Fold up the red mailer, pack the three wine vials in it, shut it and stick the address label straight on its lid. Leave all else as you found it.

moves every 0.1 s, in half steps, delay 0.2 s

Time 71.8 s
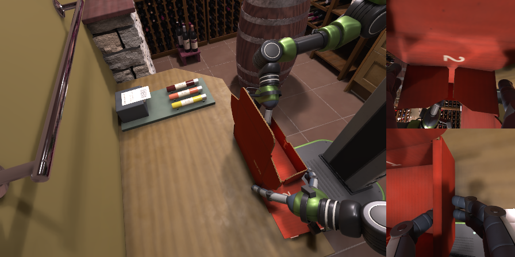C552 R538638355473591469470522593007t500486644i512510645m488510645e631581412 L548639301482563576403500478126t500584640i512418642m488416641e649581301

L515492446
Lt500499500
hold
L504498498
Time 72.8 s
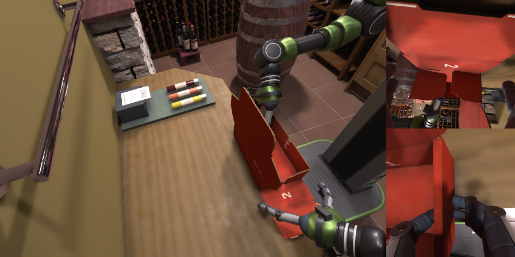C552 R538638354473592471471521593007t500486644i512510645m488510645e631581412 L550637290482563576403500478126t500587638i512414640m488414640e647581298

hold
R511500505 L510498503
R517500506 L519498504
R519500506 L519498504
hold
L506498503
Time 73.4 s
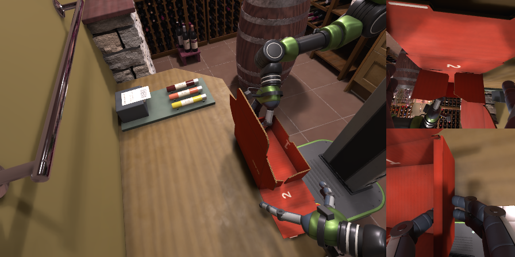C552 R540638355473592471471521593007t500486644i512510645m488510645e632581412 L552637290482563576403500478126t500587638i512414640m488414640e648581299

hold
hold
L523468492489512509500t500497502i500505503m500505503
Ri500498500 L544440481476524519500t500489507i500513507m500513507
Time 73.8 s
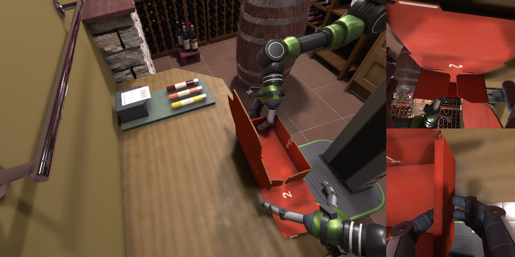C552 R541638355473592471471521593007t500486644i512510645m488509645e633581413 L553637290482563576403500477126t500587638i512414640m488414640e649581299

L556418480467534527500m500513507
L551414491461538532500t500489505i500511504m500512504
L535422507459542534500t500489502i500510502m500510502
L516430522459542534500t500489501i500514501m500513501
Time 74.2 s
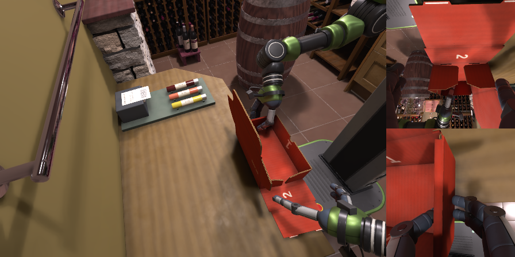C552 R541638355473592471471521593007t500486644i512510646m488510645e633581413 L559629288484570569401488490126t500577644i512425645m488425646e653581302

L500440538459542534500t500488500i500512500m500512500
L487450552459542534500t500489500i500511500m500511500
L477468569459542534500t500489500i500504500m500503500
L467484588461540534500t500496500i500504500m500504500
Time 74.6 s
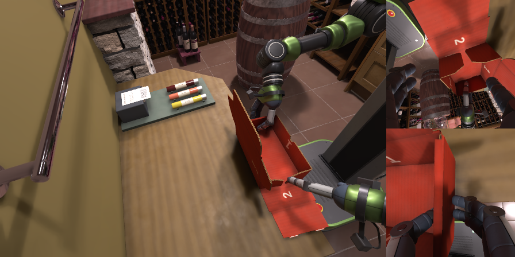C552 R541638355473592471471521593007t500486644i512510646m488509645e633581413 L561618291484582555406470517105t500563646i512440647m488441647e657581305

L458502603463538534500t500496500i500504500m500504500
L453510609465536532500t500493500i500507500m500506500
L451518613465534532500t500498500i500502500m500502500
L449522614465534530500t500492500i500506500m500506500
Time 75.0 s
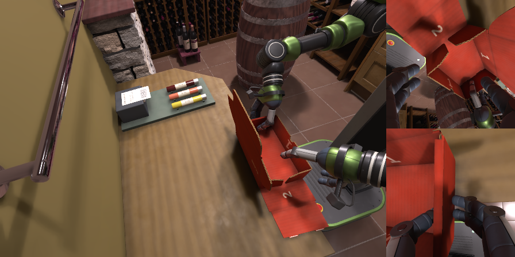C552 R541638355473592471471521593007t500486644i512510646m488509645e633581413 L555616304479589541419461544092t500555646i512446647m488446647e661581306

L445530610465536532500t500502500i500499500m500499500
L442534606463538532500
L444536602465536532500
L447534596469532527500
